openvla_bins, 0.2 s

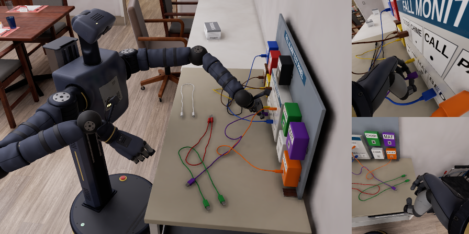R -109 120 1092, 30 46 84, 85 27 -45, 14, tips 17 26 106, 17 67 108, 7 43 75, -10 40 66, -21 39 60. L 423 -7 1543, 51 74 44, -20 60 -77, 5, tips 19 -32 107, 18 -60 108, 7 -45 62, -10 -44 55, -22 -42 50. Base. Camera 941, -4 -82 -57

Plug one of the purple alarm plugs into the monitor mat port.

128 128 128 128 128 128 37 128 128 128 128 128 128 128 128 128 128 128 128 128 128 128 131 128 128 128 128 128 0 128 128 128 128 128 128 128 128 128 128 128 128 128 128 128 128 128 128
